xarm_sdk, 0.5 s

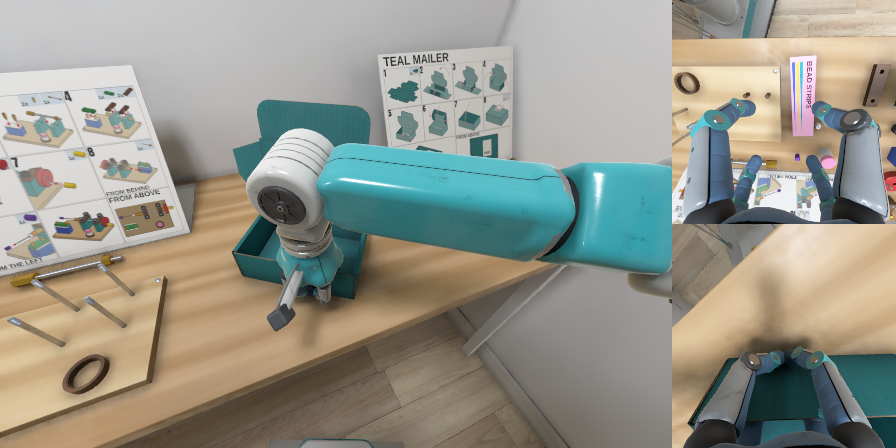R 365 37 836, 11 -1 -99, 85 52 9, 1, tips 0 -7 123, 8 0 123, 0 7 123, -7 0 123. L 211 493 947, 0 -7 -100, -92 40 -2, 80, tips 0 47 123, 48 0 124, 0 -47 123, -47 0 123. Base. Head 1 43. Camera 158 1 1168, 73 1 -69, 1 -100 0
right.set_servo_cartesian([365.2, 37.2, 836.1, 175.1, 3.6, 121.3])
right.set_gripper_position(5)
right.move_thumb(0.0, -7.2, 122.9)
right.move_index(8.2, 0.0, 122.6)
right.move_middle(0.0, 6.9, 123.0)
right.move_ring(-7.1, 0.0, 122.6)
left.set_servo_cartesian([210.6, 493.1, 947.1, -178.6, -3.6, -113.7])
left.set_gripper_position(543)
left.move_thumb(0.0, 47.1, 123.3)
left.move_index(47.9, 0.0, 123.6)
left.move_middle(0.0, -46.8, 123.1)
left.move_ring(-46.8, 0.0, 123.1)
base.move(0.0, 0.0, 0.0)
head.move(0.8, 43.2)

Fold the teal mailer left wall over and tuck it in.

right.set_servo_cartesian([363.0, 49.3, 835.0, 175.2, 3.6, 117.8])
right.set_gripper_position(0)
right.move_thumb(0.0, 4.5, 116.1)
right.move_index(-7.3, 0.0, 112.9)
right.move_middle(0.0, -10.6, 112.3)
right.move_ring(9.9, 0.0, 112.2)
left.set_servo_cartesian([196.7, 517.8, 894.4, -180.6, -0.2, -110.3])
left.set_gripper_position(545)
left.move_thumb(0.0, 46.8, 123.3)
left.move_middle(0.0, -46.6, 123.1)
left.move_ring(-47.1, 0.0, 123.1)
head.move(0.7, 43.2)
